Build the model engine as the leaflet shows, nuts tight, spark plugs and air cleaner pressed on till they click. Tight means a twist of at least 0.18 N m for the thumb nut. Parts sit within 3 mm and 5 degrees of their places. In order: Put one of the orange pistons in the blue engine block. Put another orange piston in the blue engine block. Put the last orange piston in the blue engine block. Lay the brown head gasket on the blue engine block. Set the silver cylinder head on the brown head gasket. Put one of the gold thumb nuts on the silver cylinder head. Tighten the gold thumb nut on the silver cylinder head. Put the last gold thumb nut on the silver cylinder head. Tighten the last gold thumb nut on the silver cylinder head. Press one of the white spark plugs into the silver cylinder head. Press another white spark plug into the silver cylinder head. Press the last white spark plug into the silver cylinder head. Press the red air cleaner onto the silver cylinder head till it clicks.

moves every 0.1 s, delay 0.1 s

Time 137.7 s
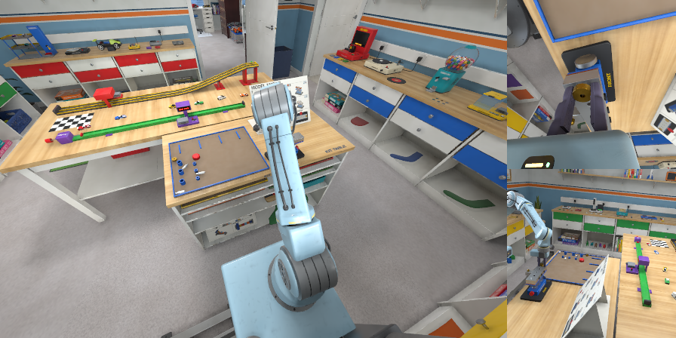C549 R524644425500600500460500592024e513557353

hold
hold
R501500501500511500500
R502500501500521500504
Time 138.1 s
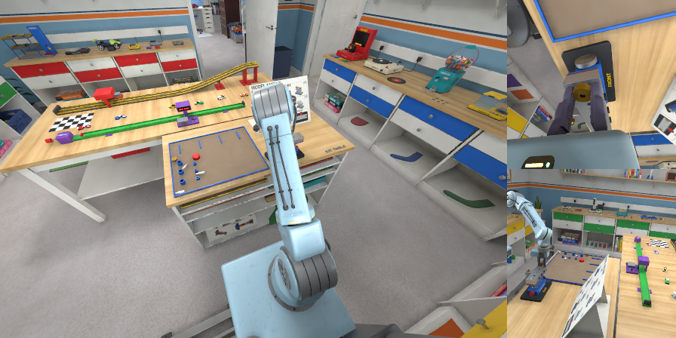C549 R524644425500600500460500592023e513557353

R502500501500524500500
R503500501500524500500
R503500500500523500500
R503500500500523500500
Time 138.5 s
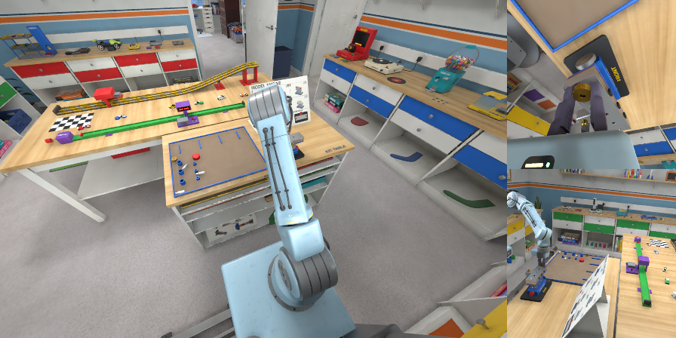C549 R525644425500600500492500600023e510559353

R503500500500523500500
R502500500500523500500
R502500500500523500500
R502500499500523500500
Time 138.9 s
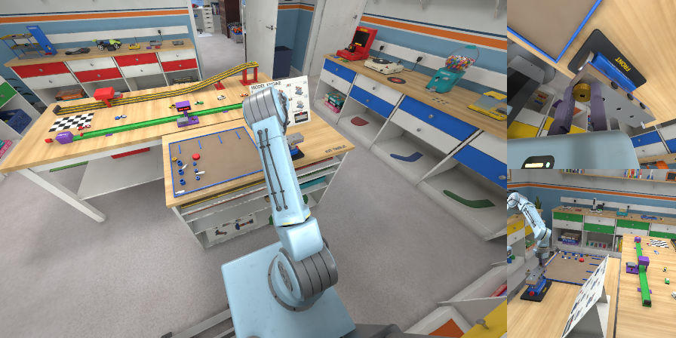C549 R526644425500600500526500597023e507560353

R502500499500523500500
R502500499500523500500
R499500500500493500500
hold
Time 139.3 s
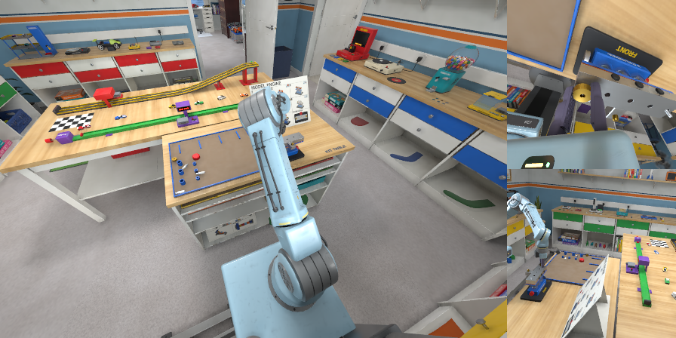C549 R527644425500600500556500583023e504562354

hold
R500500500
hold
R500500500500501500500
R500499500500506500500
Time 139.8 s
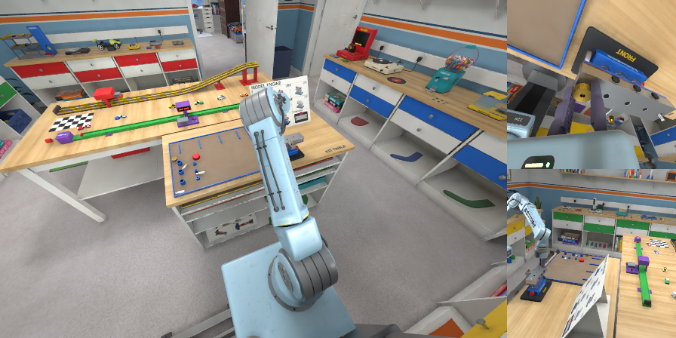C549 R527644425500600500545500589023e505561353

R501499499500511500500
R501498499500513500500
R501498499500512500500
hold
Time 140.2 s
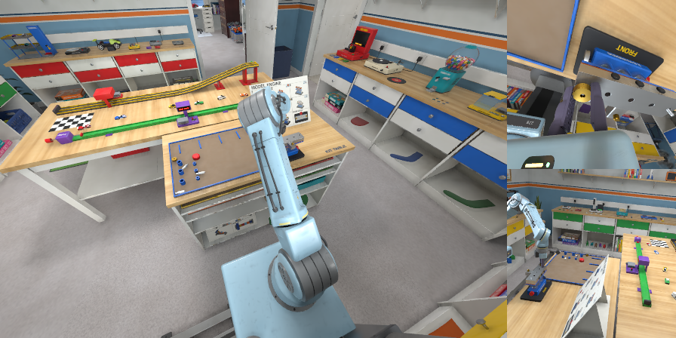C549 R527644425500600500555500584023e504561353

hold
R500500500500500500500
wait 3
R500500500500500500510
hold
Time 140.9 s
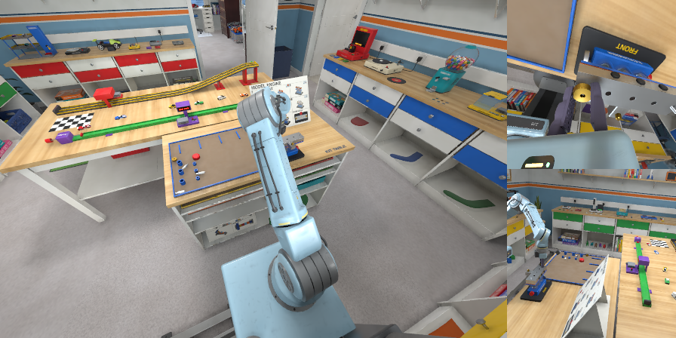C549 R527644425500600500559500581023e504562353

hold
hold
hold
R500499500
R501497501500501500500
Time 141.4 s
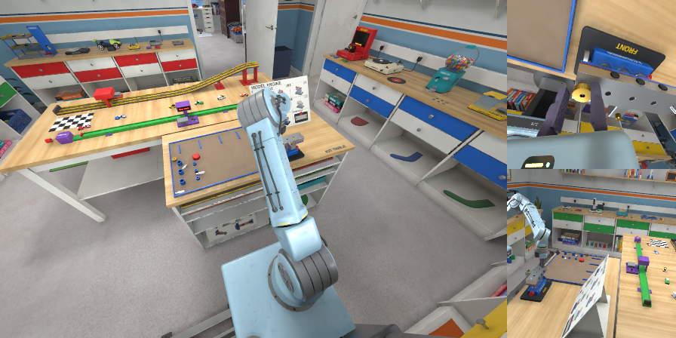C549 R527644425500600500559500581033e504562354

R501496501500502500500
hold
R500500500
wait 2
R500498500
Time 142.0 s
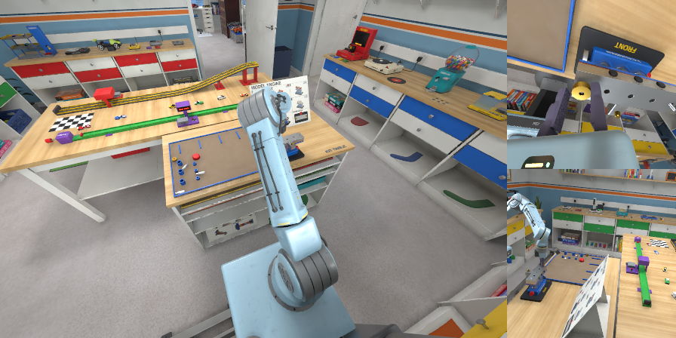C549 R528643425500600500560500580033e504562354

R500493500
R500487500
R500481500
R500480500
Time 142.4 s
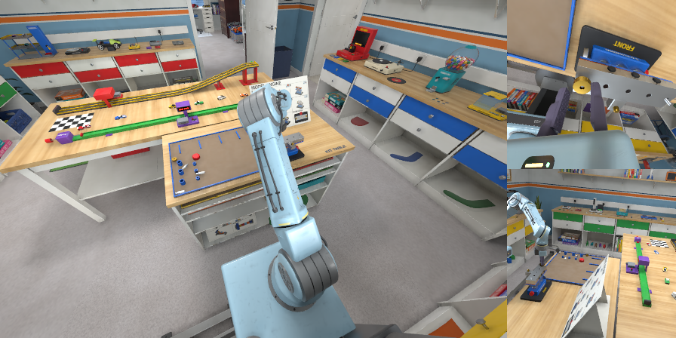C549 R528639425500600500560500580033e504560353

R500483500
R500491500
hold
hold
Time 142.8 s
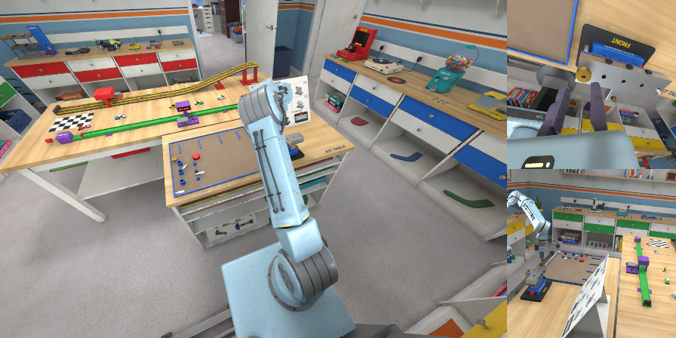C549 R528633425500600500560500580033e505558351

hold
B500504500
B500515500
R499499500 B500529501
B499542501
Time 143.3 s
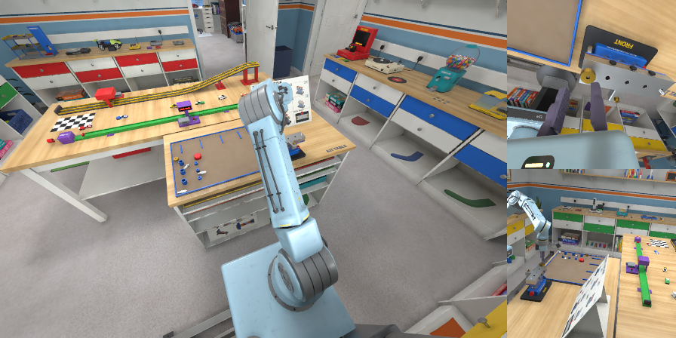C549 R528633425500600500560500580033e506558351

B499551501
B500557501
B499556501
B499552501
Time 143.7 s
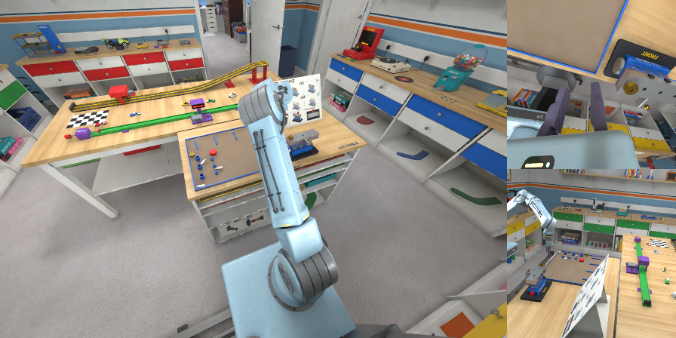C549 R528633425500600500560500580033e508558352

B500545501
B500534500
B499520500
B499507500
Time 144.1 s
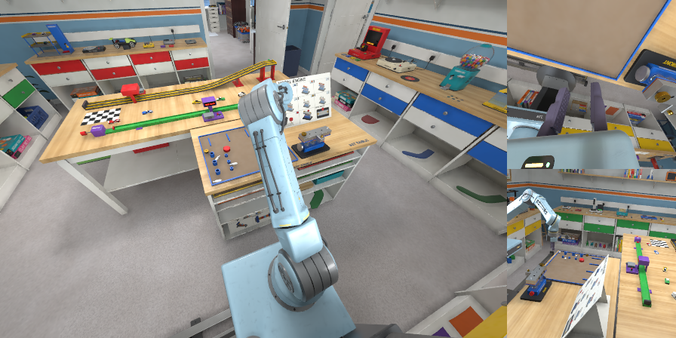C549 R528633425500600500560500580033e506558351

hold
hold
hold
hold
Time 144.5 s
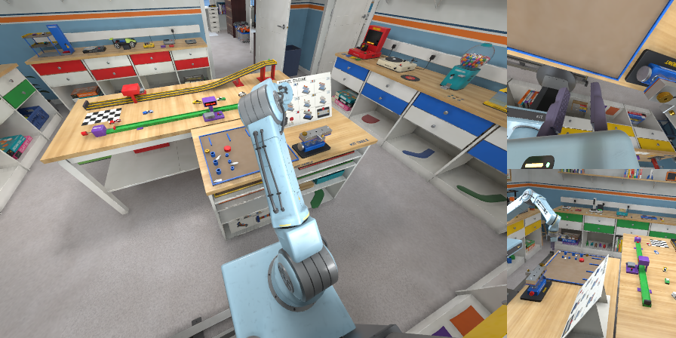C549 R528633425500600500560500580033e505558351

hold
R492503501500499502497
R482506503501497504500
R467511505502495507500
R455515507502494509500
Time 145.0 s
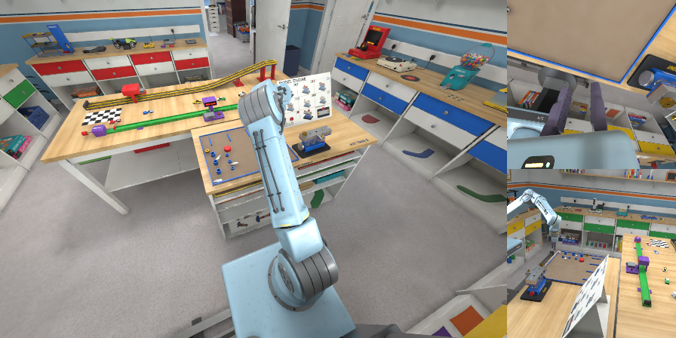C549 R524634426497600501558501581030e505558351

R446518508502493511500
R442519509503492512500
R440519509504491513500
R440520509505491513500
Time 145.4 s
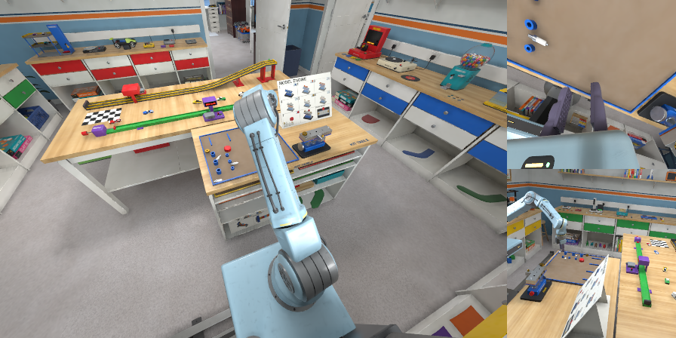C549 R502641429481598503549507587030e501562352

R441520509505492513500
R441518509505492512500
R441519509506492512500
R441519509507492512500
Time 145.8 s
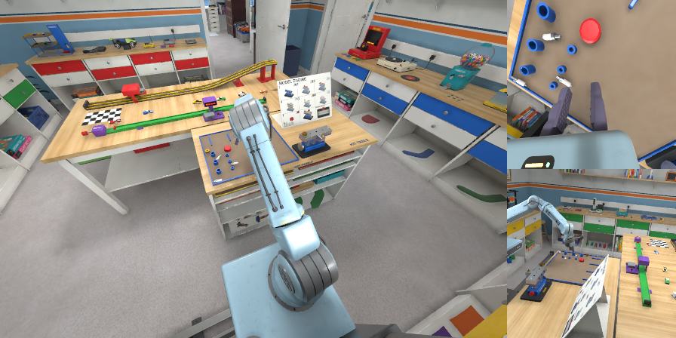C549 R479649432465593506538509592030e497569356

R441518510507493513500
R440518510507493513500
R446517509506493511500
R450516508506494510500
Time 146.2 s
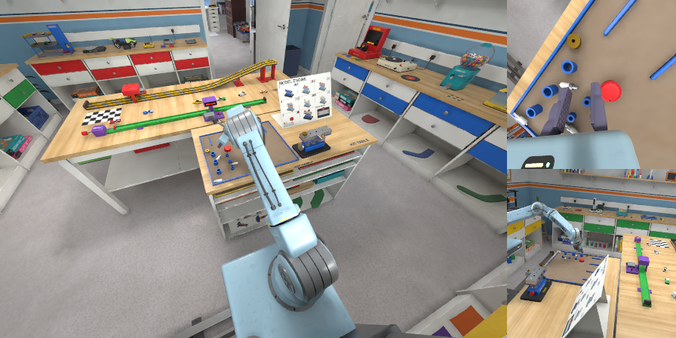C549 R450658436446584509524505597030e492580360

R463512506505496508500
R477507503504497505500
R490503502
hold
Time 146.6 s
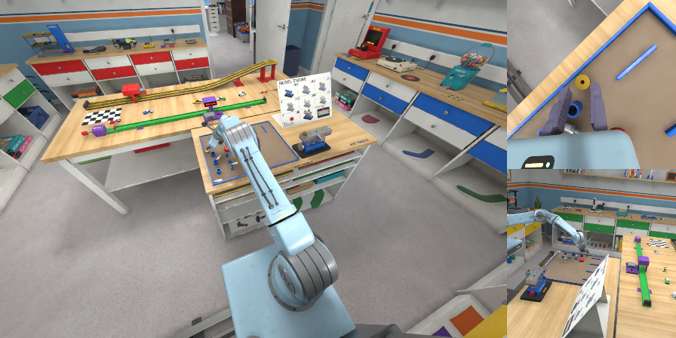C549 R433663439436576511517500599030e489592362

R500500500500500501500
hold
hold
R499501500
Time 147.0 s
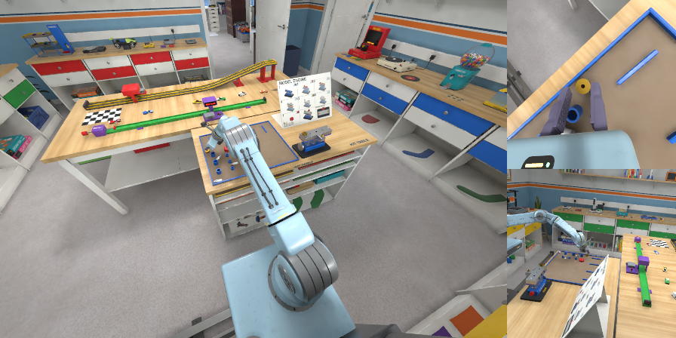C549 R432663439435575511517500599030e489592363

R497503500
R495506499
R495508499
R497510499
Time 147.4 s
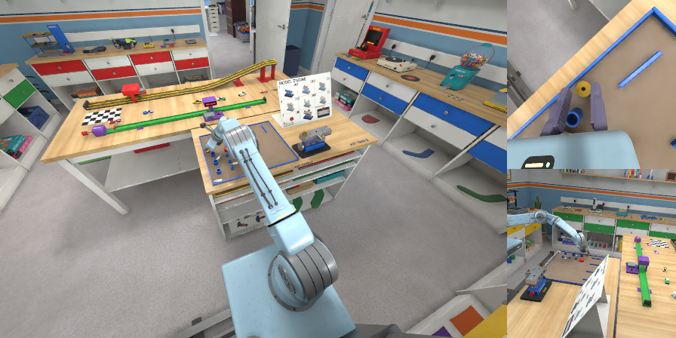C549 R431665439435575511516500599030e488594363

R498512499
R499510499
R500507499
R500503499
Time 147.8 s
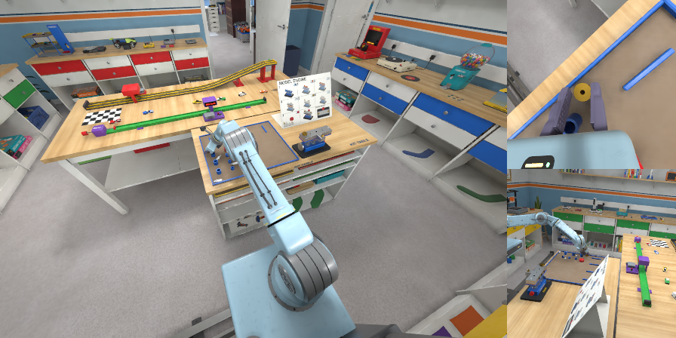C549 R430669438435575511516500599030e488597363

hold
R500500500
R500500500500500500470
hold
hold
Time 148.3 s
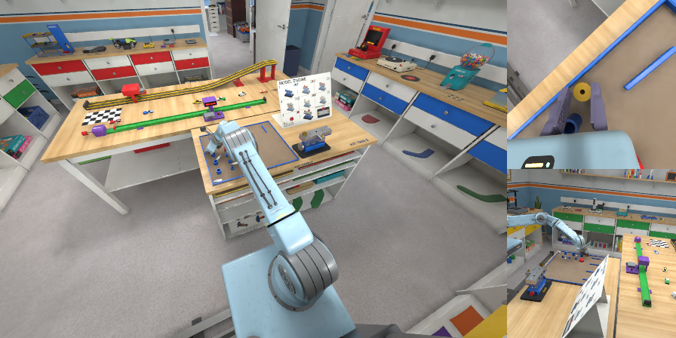C549 R430670438435575511517500599030e488597363

hold
hold
hold
hold
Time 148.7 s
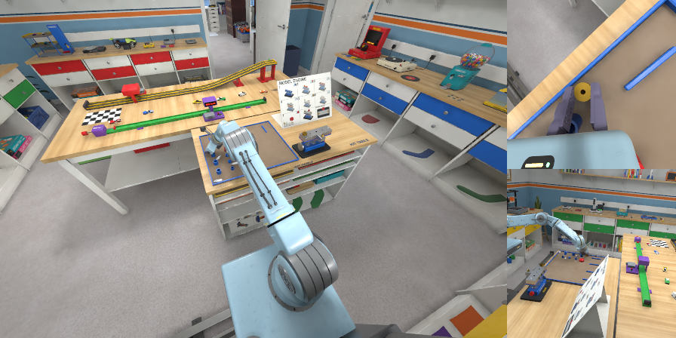C549 R430670438435575511517500599024e488597363

hold
R500496500
R500490500
R500480500
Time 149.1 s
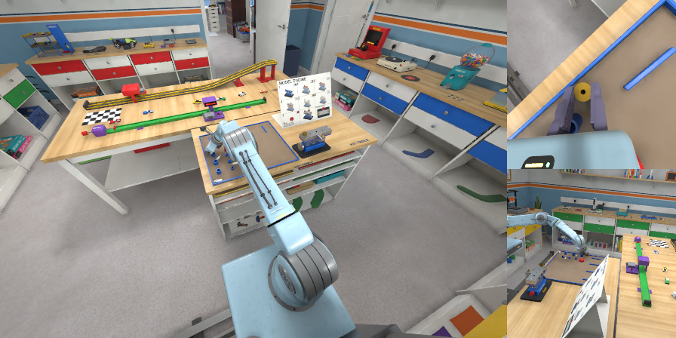C549 R430669438435575511517500599024e488596363

R500472500
R500467500
R500466500
R500474500
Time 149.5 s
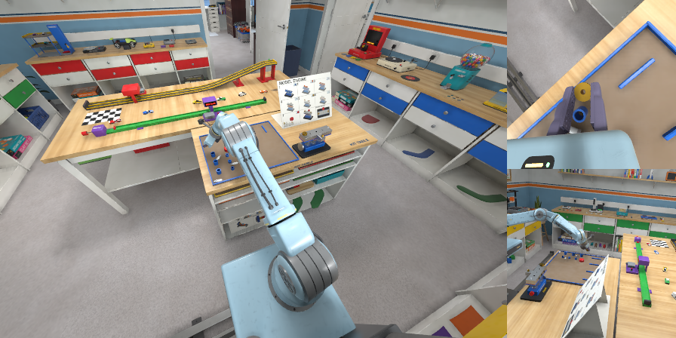C549 R430656438435575511517500599024e488590361

R500483500
R500492500
hold
hold
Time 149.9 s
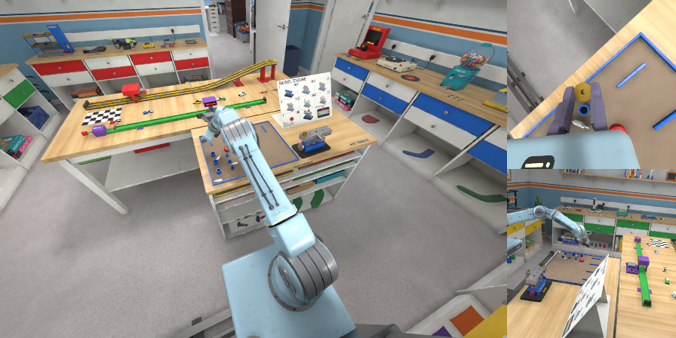C549 R430650438435575511516500599024e488585360

B500499499
B501493491
B501482477
R502500502500500500500 B500469461
B501459448
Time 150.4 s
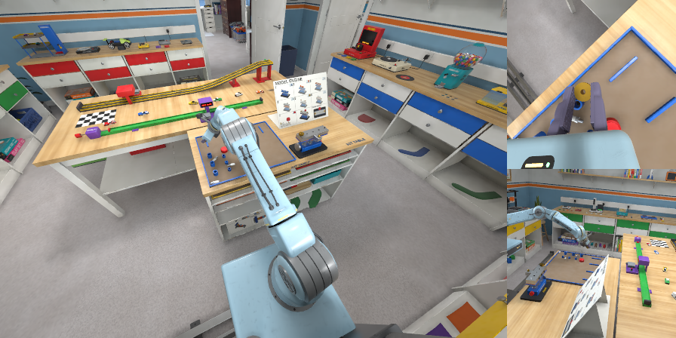C549 R430650438435576511517500599024e489585360

B504451438
B507448432
B509447431
B510451435
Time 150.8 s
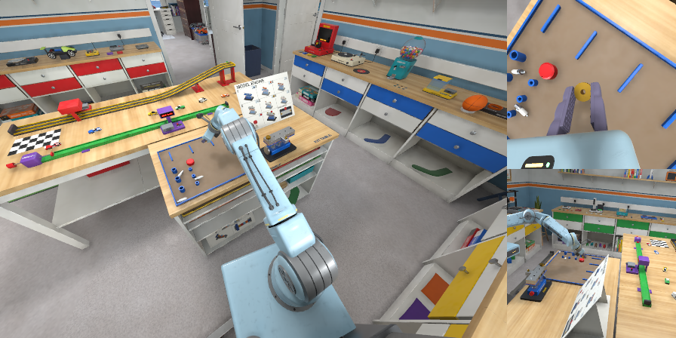C549 R430650438435575511517500599024e488586360

B511459445
B511468456
B509479470
B504491486
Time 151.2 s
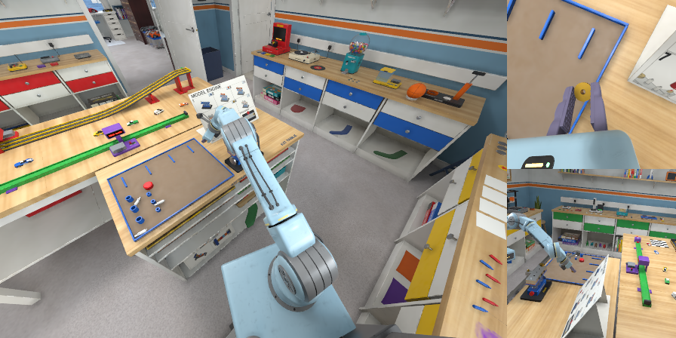C549 R430650438435575511516500599024e488586360

hold
hold
hold
hold
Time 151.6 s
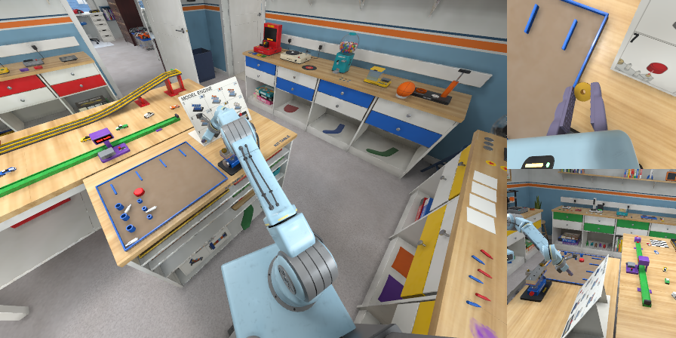C549 R430650438435575511516500599024e488585360

R507496499500503499500
R515492498499507498500
R527484496498513497500
R538481495497518495500
